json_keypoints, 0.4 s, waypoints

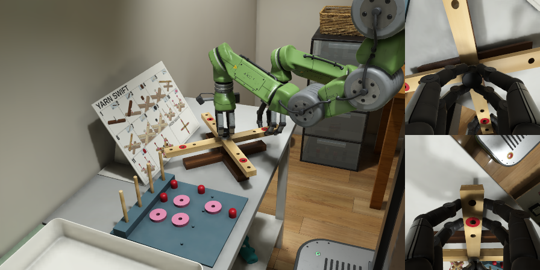R 367 -69 76, 15 13 -98, -65 76 0, 27, tips 19 -21 146, 18 22 146, -18 21 146, -18 -21 146. L 492 37 105, 0 0 -100, 44 -90 0, 12, tips 19 13 146, 18 -15 146, -18 -10 145, -18 9 145. Base. Camera 143 1050 703, 34 -80 -49, -93 -36 -5
{"right": {"points": [348.8, -83.8, 193.2, 382.2, -86.3, 75.7, 351.9, -50.8, 75.5], "thumb": [18.6, -21.0, 145.6], "index": [18.4, 21.6, 146.1], "middle": [-18.4, 21.4, 146.1], "ring": [-18.4, -21.1, 145.8]}, "left": {"points": [491.8, 37.2, 225.0, 498.6, 23.1, 105.0, 484.7, 51.6, 105.0], "thumb": [19.0, 12.6, 146.0], "index": [18.4, -15.0, 146.2], "middle": [-18.4, -9.9, 145.2], "ring": [-18.4, 9.2, 144.8]}, "base": [0.0, 0.0, 0.000]}

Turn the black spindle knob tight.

{"right": {"points": [349.5, -84.6, 193.1, 377.6, -80.9, 75.4, 356.7, -56.4, 75.6], "thumb": [18.8, -9.8, 141.6], "index": [18.4, 2.8, 139.2], "middle": [-18.4, 3.5, 139.6], "ring": [-18.4, -4.1, 139.7]}, "left": {"points": [493.0, 37.1, 224.3, 502.2, 22.7, 104.2, 483.3, 52.0, 104.3], "thumb": [19.1, 14.9, 146.3], "index": [18.4, -16.3, 146.3], "middle": [-18.4, -11.3, 145.3], "ring": [-18.4, 10.2, 144.9]}, "base": [0.4, 0.0, -0.001]}
